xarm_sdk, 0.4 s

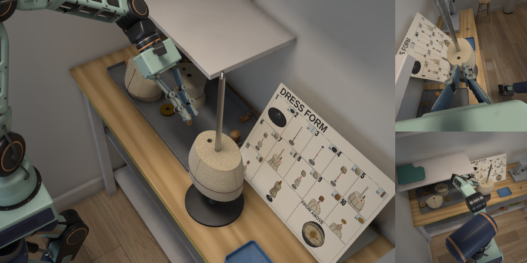R 479 -132 289, 11 -73 -67, -99 -15 0, 10. Base. Camera 22 -837 1168, 38 54 -75, 83 -56 1
arm.set_servo_cartesian([478.7, -132.1, 289.0, 179.6, -47.9, -81.1])
arm.set_gripper_position(63)
base.move(0.0, 0.0, 0.0)

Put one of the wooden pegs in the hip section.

arm.set_servo_cartesian([487.5, -158.0, 290.9, 180.1, -46.9, -79.9])
arm.set_gripper_position(0)
base.move(0.0, -0.1, 0.0)
